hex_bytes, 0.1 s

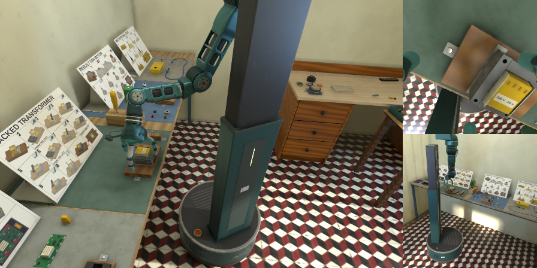R -235 671 709, -1 100 0, 9 0 100, 122, tips 0 -70 153, 59 34 153, -60 35 153. Base. Camera 1573, 3 61 79, 100 -4 0

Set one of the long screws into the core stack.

7F980F7F48008008003188008348017F38038028107ED801800800800
